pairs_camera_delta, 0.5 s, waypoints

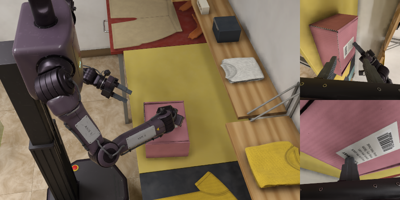R 119 97 1594, 24 18 95, -90 -33 29, 0. L -112 -18 1612, 88 47 7, 37 -58 -73, 60. Base. Camera 1397, -1 -66 -75

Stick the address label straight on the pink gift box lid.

R: position x=-1 y=-2 z=-2 rotation rx=-0.3 ry=-0.3 rz=+0.2 grip=+1 | L: position x=+1 y=+0 z=+1 rotation rx=+0.0 ry=-0.1 rz=+0.0 | base forward=+0 left=+0 turn_left=+0.0
